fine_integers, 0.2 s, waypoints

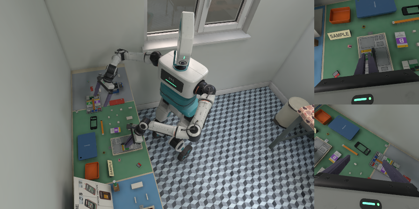R 531 -336 989, 50 -3 -86, -7 -100 0, 128. L 593 31 865, 44 -25 -86, -49 -87 0, 10. Base. Camera 950 604 2122, -47 -42 -77, -71 71 5
53105,-33587,98936,30144,-1008,8135,12800,59260,3064,86461,28127,-7425,7663,1014,0,0,0

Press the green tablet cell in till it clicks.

53125,-33586,98907,30144,-1008,8134,12800,59259,3064,86061,28124,-7423,7674,1014,0,0,-4
